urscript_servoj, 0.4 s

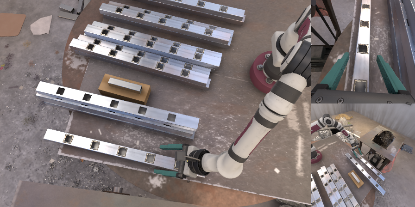R joints 28 57 89 -89 51 -63, 378 -384 45, -8 -71 -69, -99 11 1, 68. Camera 513 -358 815, -39 -8 -92, -13 99 -3
servoj([0.4867, 0.9953, 1.5487, -1.5502, 0.8908, -1.1015])
rq_move(39)

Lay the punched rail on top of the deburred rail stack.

servoj([0.6802, 1.0777, 1.2881, -1.3199, 0.7723, -1.4687])
